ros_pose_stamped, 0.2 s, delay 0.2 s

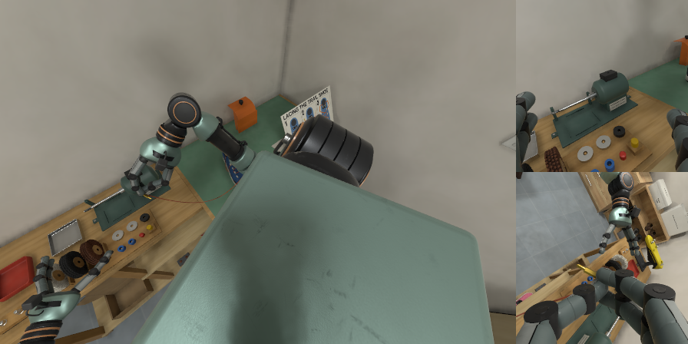R 447 -108 1245, 23 75 -62, 60 39 70, 0, tips 0 -3 143, 12 3 145, -12 2 145. L 588 134 1075, 62 -76 -19, -78 -59 -20, 126, tips 0 75 145, 12 -74 147, -12 -74 147. Base. Head -62 57. Camera 86 -62 1649, 25 -48 -84, -89 -46 0
right_pose: {position: {x: 0.4473, y: -0.1076, z: 1.2449}, orientation: {x: -0.340, y: -0.834, z: -0.433, w: 0.039}}
right_gripper: {position: 0.0000}
right_thumb: {thumb_x: 0.0000, thumb_y: -0.0025, thumb_z: 0.1433}
right_index: {index_x: 0.0115, index_y: 0.0025, index_z: 0.1454}
right_middle: {middle_x: -0.0115, middle_y: 0.0015, middle_z: 0.1452}
left_pose: {position: {x: 0.5885, y: 0.1339, z: 1.0750}, orientation: {x: 0.658, y: -0.403, z: 0.599, w: 0.212}}
left_gripper: {position: 0.1261}
left_thumb: {thumb_x: 0.0000, thumb_y: 0.0751, thumb_z: 0.1454}
left_index: {index_x: 0.0115, index_y: -0.0741, index_z: 0.1465}
left_middle: {middle_x: -0.0115, middle_y: -0.0741, middle_z: 0.1465}
base: {forward: 0.0000, left: 0.0000, turn_left: 0.000}
head: {pan: -1.089, tilt: 0.998}

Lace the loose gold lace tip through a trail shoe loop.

right_pose: {position: {x: 0.4475, y: -0.1075, z: 1.2448}, orientation: {x: -0.340, y: -0.834, z: -0.433, w: 0.039}}
right_thumb: {thumb_x: 0.0000, thumb_y: 0.0129, thumb_z: 0.1343}
right_index: {index_x: 0.0115, index_y: -0.0106, index_z: 0.1384}
right_middle: {middle_x: -0.0115, middle_y: -0.0113, middle_z: 0.1383}
left_pose: {position: {x: 0.5884, y: 0.1338, z: 1.0749}, orientation: {x: 0.658, y: -0.403, z: 0.599, w: 0.212}}
head: {pan: -1.087, tilt: 0.999}
